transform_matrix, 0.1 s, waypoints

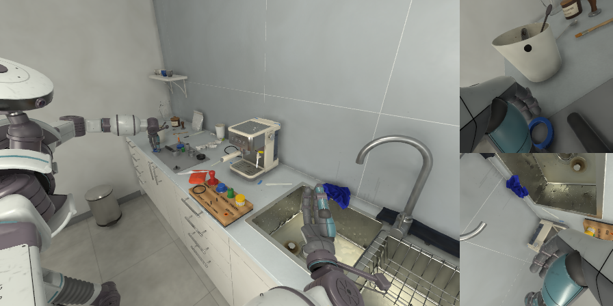R 682 -590 325, 52 48 70, 47 53 -71, 36, tips 21 30 153, 34 86 155, 9 86 155. L 674 712 25, 0 0 -100, -2 -100 0, 66, tips 21 -13 153, 34 -99 154, 9 -100 155. Base. Camera 217 -811 696, 55 71 -45, 77 -63 -5
right matrix: 0.715 0.469 0.519 0.682 -0.698 0.527 0.485 -0.590 -0.046 -0.709 0.704 0.325; gripper: 0.036; thumb: 0.021 0.030 0.153; index: 0.034 0.086 0.155; middle: 0.009 0.086 0.155
left matrix: 1.000 -0.019 -0.004 0.674 -0.019 -1.000 -0.005 0.712 -0.004 0.005 -1.000 0.025; gripper: 0.066; thumb: 0.021 -0.013 0.153; index: 0.034 -0.099 0.154; middle: 0.009 -0.100 0.155
base: 0.000 0.000 0.000

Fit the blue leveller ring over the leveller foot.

right matrix: 0.719 0.460 0.521 0.682 -0.693 0.529 0.490 -0.590 -0.051 -0.713 0.699 0.324; gripper: 0.037; middle: 0.009 0.087 0.155
left matrix: 1.000 -0.019 -0.002 0.675 -0.019 -0.998 -0.052 0.709 -0.001 0.052 -0.999 0.021; gripper: 0.067; thumb: 0.021 -0.012 0.153; index: 0.034 -0.100 0.155; middle: 0.009 -0.101 0.155
